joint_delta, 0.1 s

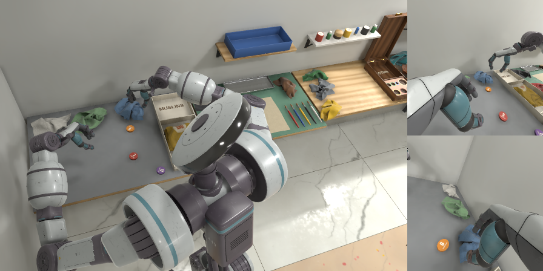R joints 69 43 -57 86 59 -53 12, 824 -210 155, 2 7 -100, 90 43 5, 48, tips 21 24 153, 30 92 154, 6 92 154. L joints 45 32 -22 98 73 -72 12, 696 119 201, -27 -55 -79, -90 43 1, 45, tips 21 -26 153, 30 -91 154, 6 -91 154. Torso joints 523. Base. Camera -303 412 1531, 43 -44 -78, -61 -79 10

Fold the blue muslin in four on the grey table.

R503484485457512506431500t500499500i500500500m500500500 L499500501501501500500501t500500500i500500500m500500500 B500500500
